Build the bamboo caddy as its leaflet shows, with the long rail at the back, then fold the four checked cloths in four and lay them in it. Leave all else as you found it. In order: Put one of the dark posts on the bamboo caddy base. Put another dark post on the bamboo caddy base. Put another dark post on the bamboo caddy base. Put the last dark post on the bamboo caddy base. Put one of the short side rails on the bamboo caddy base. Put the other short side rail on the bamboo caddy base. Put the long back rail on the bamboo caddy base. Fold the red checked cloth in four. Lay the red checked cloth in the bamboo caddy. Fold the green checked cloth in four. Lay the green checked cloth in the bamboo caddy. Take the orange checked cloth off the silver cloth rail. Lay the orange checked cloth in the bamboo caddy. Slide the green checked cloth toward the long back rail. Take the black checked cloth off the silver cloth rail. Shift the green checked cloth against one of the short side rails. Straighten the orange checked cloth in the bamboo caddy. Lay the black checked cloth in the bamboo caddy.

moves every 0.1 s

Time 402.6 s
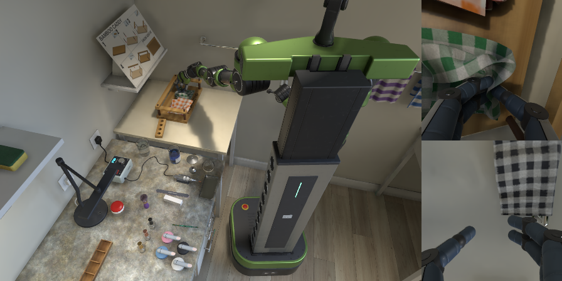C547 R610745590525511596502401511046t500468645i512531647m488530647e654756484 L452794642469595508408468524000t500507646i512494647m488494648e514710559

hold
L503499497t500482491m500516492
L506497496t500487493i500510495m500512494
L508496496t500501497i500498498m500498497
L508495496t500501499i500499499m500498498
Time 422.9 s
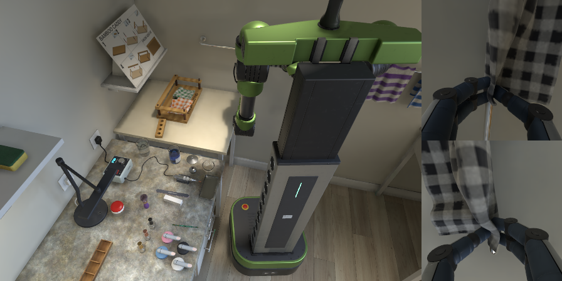C547 R617712613525516595504401516000t500490643i512507646m488508646e640739506 L569714626525500597500600501000t500507643i512492645m488492645e545741498

R500499497 L500499497
R500499496 L500499497
R500499496i500495498 L500499496
Lt500496499
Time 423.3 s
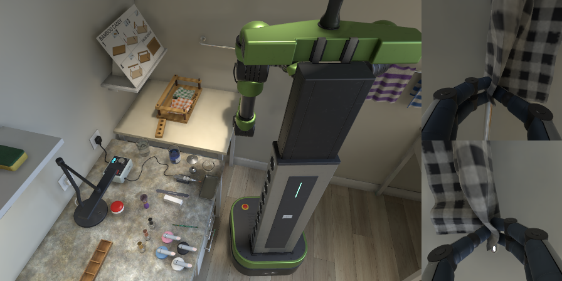C547 R617712613525516595504401516000t500490643i512506645m488507646e640739505 L569714625525500597500600501000t500507643i512492645m488492645e545741498

R500499497 L500499496
hold
Lm500504499
Lt500496498i500505498
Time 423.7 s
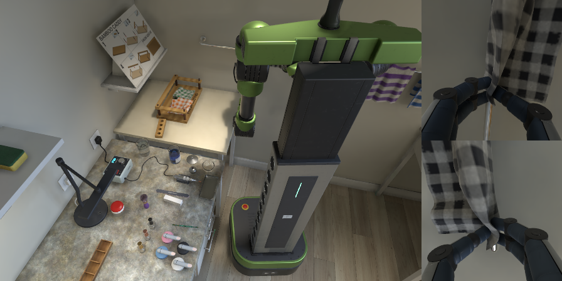C547 R616712612525516595504401516000t500490643i512506645m488507645e640739505 L569714625525499597500600501000t500506643i512492645m488492645e545741497

L500499499
hold
hold
hold
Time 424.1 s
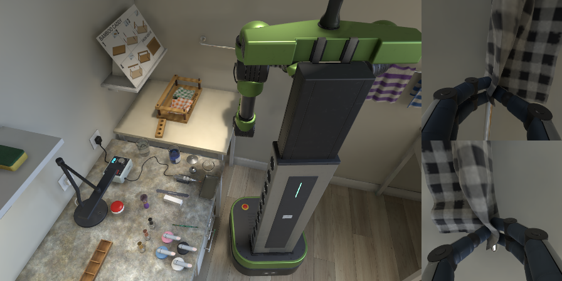C547 R616712612525516595504401516000t500490643i512506645m488507645e640739505 L568714625525500597499600501000t500506643i512492645m488493645e545741497

hold
hold
hold
hold
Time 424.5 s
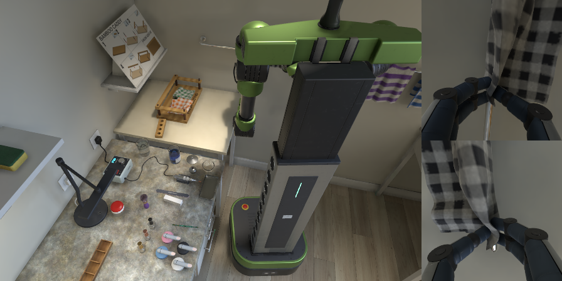C547 R616712612525516595504401516000t500490643i512506645m488507645e640739505 L568714625525500597500600501000t500506643i512492645m488493645e545741497

hold
hold
hold
hold
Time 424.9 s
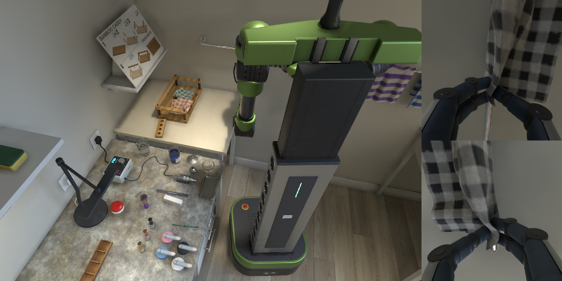C547 R616712612525516595504401516000t500490643i512506645m488507645e640739505 L568714625525500597499600501000t500506643i512492645m488493645e545741497

hold
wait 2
R499500493502500499500t500506498i500494497m500494497 L498499493499500500500t500494498i500506498m500505498
R497501486504500499500t500507497i500493497 L497499486498500500500t500493497i500507497m500506497
R494502477507500498500m500493497 L494499477
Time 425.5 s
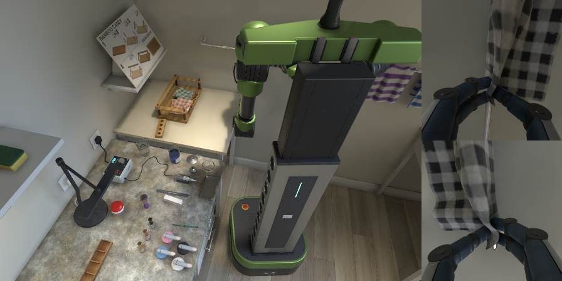C547 R616712610525514596503401514000t500491643i512506645m488507645e641739503 L568714623525501597500600499000t500506643i512492645m488493645e545741496

R493503470509500498500 L492499470497500500500t500493497i500508497m500507497
R492505465509500498500 L490500466497501500500
R491506464507500498500 L489502465497501501500
R491508465 L489505465498500501500
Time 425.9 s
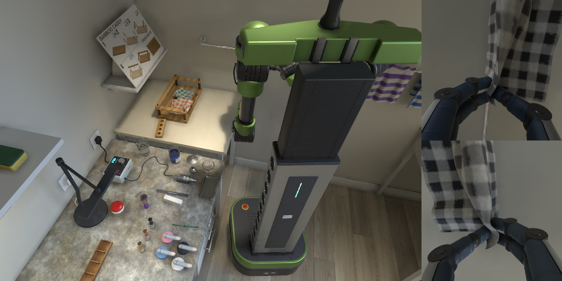C547 R613714600525505597501400505000t500491643i512506645m488507645e646741494 L565714613526504597499600496000t500506643i512492645m488493645e544742489

R490510466 L489509467498500501500
R488512469500500500500 L486512470498500500500
R485514473499500501500 L482514475498500500500
R480516482497500501500 L477515484497500501500
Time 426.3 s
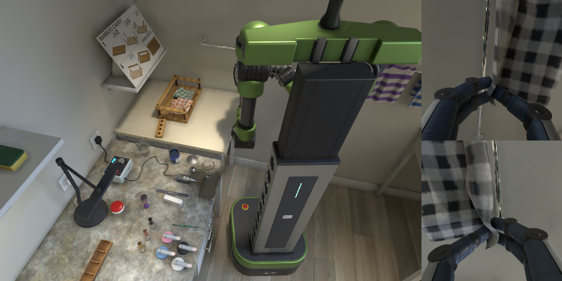C547 R609718591525505597501400505000t500491643i512506645m488507645e650742489 L560718604526506596499600494000t500506643i512492645m488493645e543742479

R475517492496500501500 L473516493496500501500
R471517501495500501500 L470516501496500501500
R469517505495500501500 L469517506495500501500
R469517507495500501500 L468516507495500501500
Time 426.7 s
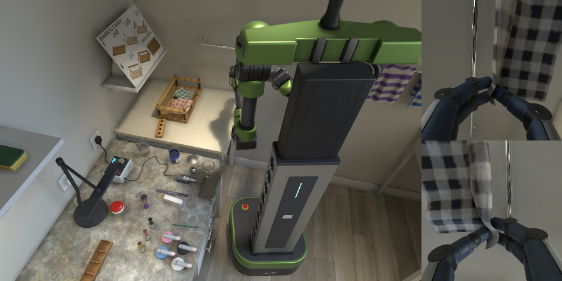C547 R601723591526510596502401510000t500491643i512506645m488507645e646742491 L551723604526511596498599489000t500506643i512492645m488493645e544742477

R469517507495500501500 L469516507495500502500
R469516507495500502500 L469516507495500502500
R469516506495500502500 L469516507495499502500
R469516507495500502500 L469516508495499501500
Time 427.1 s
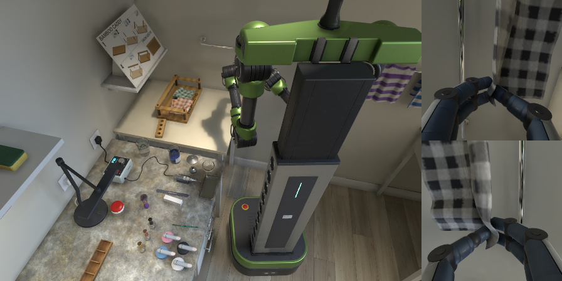C547 R592728593526515595504401514000t500491643i512506645m488507645e640740495 L543728606526516595496599485000t500506643i512492645m488493645e544742481

R470517508495499501500 L470516509495499501500
R471517510495499501500 L470517510495500501500t500492497
R472517511494499502500 L471517511495500502500
R473517513494500502500 L472517512494500502500
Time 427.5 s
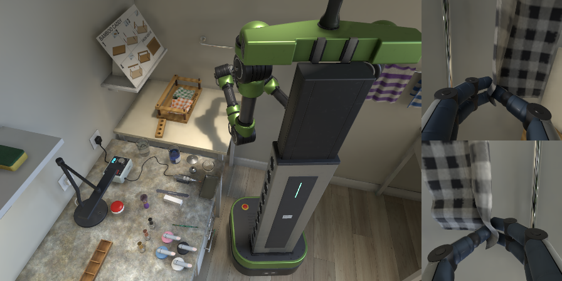C547 R581734597525521594505402520000t500491643i512506645m488507645e633739500 L532734610525522594495598479000t500506643i512492646m488493645e542742486

R473518513494500502500 L473517513494500502500
R473518514494500502500 L473517514493500502500
R473517514493500502500 L473517514494500502500
R474517514493500502500 L473517514494499502500
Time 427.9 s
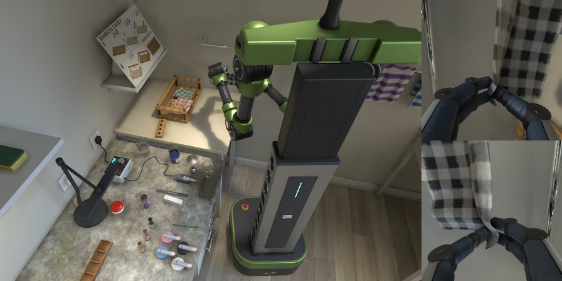C547 R573740602525528593507404527000t500491643i512506645m488507645e627736505 L523740615525529592493596472000t500506643i512492646m488493645e540741493

R474517514493500502500 L473518513494499502500
R474517513494499502500 L473517514494499502500
R473517513494499502500 L473517514493500502500
R473517514494499502500 L473517514493500502500
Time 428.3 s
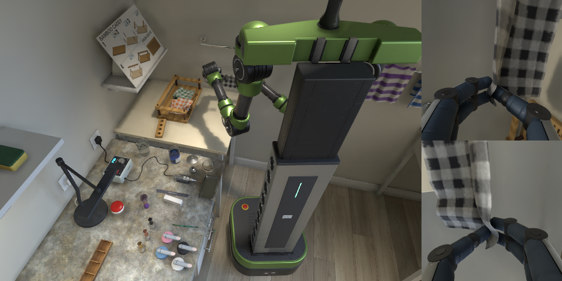C547 R564746606524534591508406533000t500491643i512506645m488507645e620732510 L515746619524535590491594466000t500506643i512492646m488493645e536740500

R473518514493500502500 L473517514493500502500
R474518514493500502500 L473517514494500502500
R474518513493500502500 L473517514494500502500
R474517513494500502500 L473517514494500502500
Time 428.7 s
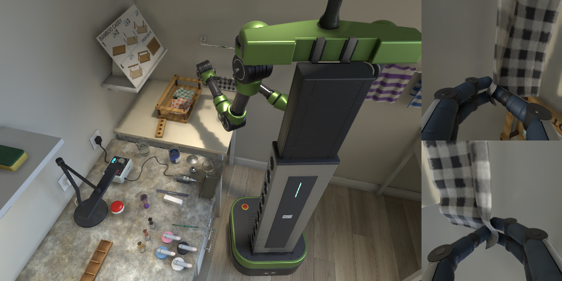C547 R556752611524541588510409540000t500491643i512506645m488507645e613727516 L506752624524542588489591460000t500506643i512492646m488493645e532738507

R474517514494499502500 L473517514493500502500
R475519514493499502500 L476519514493500502500
R478521515492500503500 L478521514493499502500
R485524515492500503500 L484524514492499503500
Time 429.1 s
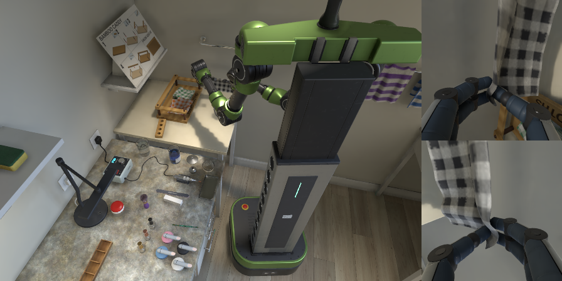C547 R548758616523548585512412546000t500490643i512506645m488507645e606720522 L498758629523548584488588453000t500506643i512492646m488493645e527736514

R491527515492500503500 L491527515492499503500
R497527513492500503500 L496527514492500503500
R500525512492500502500 L499525512492500502500
R501521509493499502500 L500521509493500502500
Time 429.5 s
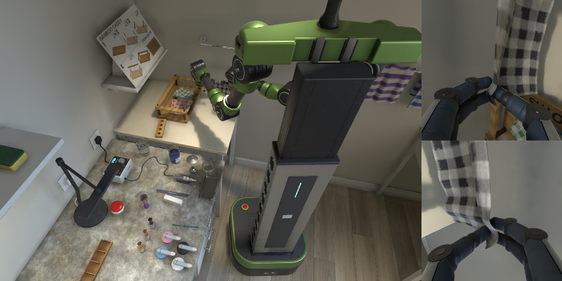C547 R546767620522555580514417553000t500490643i512506645m488507645e602714528 L496767633522556580486583446000t500506643i512492646m488493645e525733520

R501516507 L501516507
R501510504497499501500 L501510504497500501500
R501504502498500501500
hold
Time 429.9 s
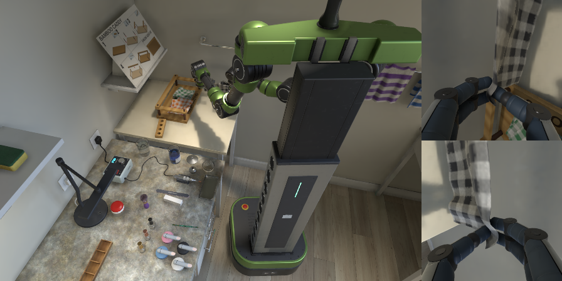C547 R546771622521558579514419556000t500490643i512506645m488507645e601712531 L496771635521559578485581443000t500506643i512492646m488493645e524731523

hold
hold
hold
hold
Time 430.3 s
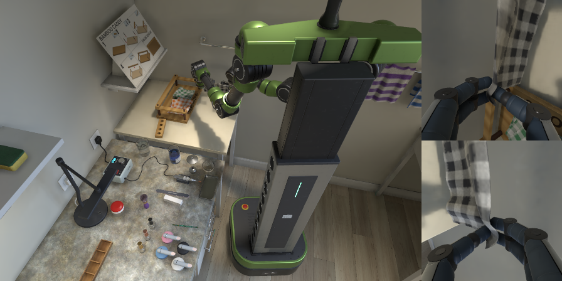C547 R546771622521559578515419557000t500490643i512506645m488507645e601711531 L496771635521559578485581443000t500506643i512492646m488493645e524731523

R501499498
hold
hold
hold
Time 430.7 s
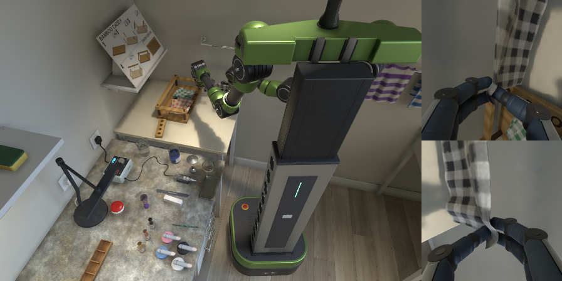C547 R546771622521559578515419557000t500490643i512506645m488507645e601711531 L496771635521559578485581443000t500506643i512492646m488493645e524731523

hold
hold
hold
hold
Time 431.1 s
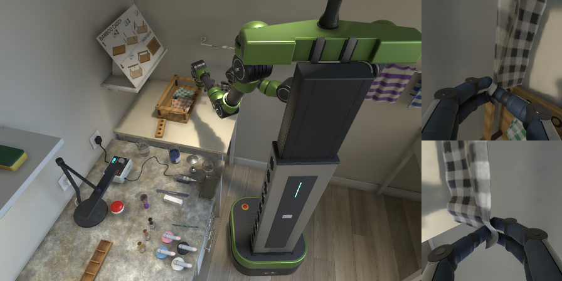C547 R546771622521559578515419557000t500490643i512506645m488507645e601711531 L496771635521559578485581443000t500506643i512492646m488493645e524731523

hold
hold
hold
hold
